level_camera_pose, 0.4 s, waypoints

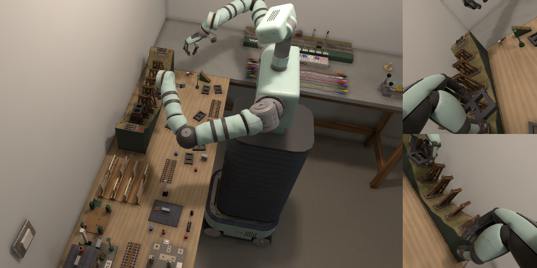R 27 1161 1511, 0 100 0, -100 0 -8, 10, tips 13 28 105, 18 51 105, 4 51 105. L -98 1218 1261, 1 100 0, 31 0 -95, 22, tips 13 -16 105, 13 -63 105, 5 -37 53. Base. Camera 1394, 5 76 64, 100 -7 0
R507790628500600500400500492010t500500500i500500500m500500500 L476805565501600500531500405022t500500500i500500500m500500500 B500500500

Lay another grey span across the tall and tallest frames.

R507790628500600500400500492011t500499500 L466801570500600500571501430006t501483497i502518496
